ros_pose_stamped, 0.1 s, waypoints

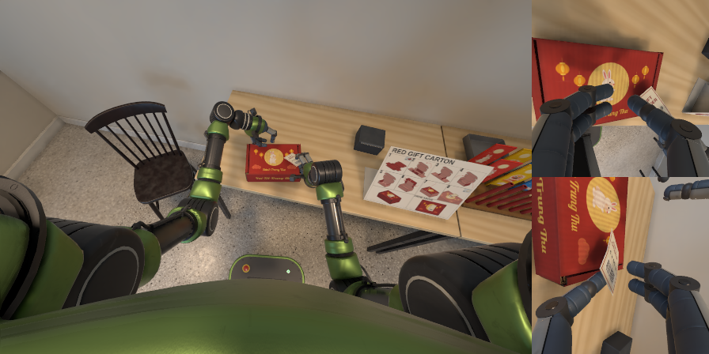R 539 -108 963, 80 27 -53, 50 18 85, 22, tips 0 -23 147, 12 16 147, -12 16 147. L 615 30 985, 12 -42 -90, 6 -90 43, 16, tips 0 17 146, 12 -16 147, -12 -16 147. Base. Camera 95 4 1694, 44 3 -90, 7 -100 0
right_pose: {position: {x: 0.5387, y: -0.1082, z: 0.9630}, orientation: {x: 0.508, y: 0.713, z: 0.392, w: 0.282}}
right_gripper: {position: 0.0219}
right_thumb: {thumb_x: 0.0000, thumb_y: -0.0230, thumb_z: 0.1474}
right_index: {index_x: 0.0115, index_y: 0.0159, index_z: 0.1468}
right_middle: {middle_x: -0.0115, middle_y: 0.0160, middle_z: 0.1468}
left_pose: {position: {x: 0.6148, y: 0.0299, z: 0.9847}, orientation: {x: 0.974, y: 0.043, z: 0.050, w: 0.216}}
left_gripper: {position: 0.0162}
left_thumb: {thumb_x: 0.0000, thumb_y: 0.0169, thumb_z: 0.1456}
left_index: {index_x: 0.0115, index_y: -0.0163, index_z: 0.1468}
left_middle: {middle_x: -0.0115, middle_y: -0.0164, middle_z: 0.1466}
base: {forward: 0.0000, left: 0.0000, turn_left: 0.000}

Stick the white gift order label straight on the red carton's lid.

right_pose: {position: {x: 0.5387, y: -0.1084, z: 0.9626}, orientation: {x: 0.510, y: 0.714, z: 0.390, w: 0.280}}
right_gripper: {position: 0.0153}
right_thumb: {thumb_x: 0.0000, thumb_y: -0.0157, thumb_z: 0.1450}
right_index: {index_x: 0.0115, index_y: 0.0160, index_z: 0.1467}
right_middle: {middle_x: -0.0115, middle_y: 0.0161, middle_z: 0.1468}
left_pose: {position: {x: 0.6144, y: 0.0297, z: 0.9841}, orientation: {x: 0.974, y: 0.042, z: 0.050, w: 0.216}}
left_gripper: {position: 0.0160}
left_thumb: {thumb_x: 0.0000, thumb_y: 0.0173, thumb_z: 0.1458}
left_index: {index_x: 0.0115, index_y: -0.0166, index_z: 0.1468}
left_middle: {middle_x: -0.0115, middle_y: -0.0160, middle_z: 0.1465}
base: {forward: 0.0005, left: -0.0002, turn_left: 0.000}
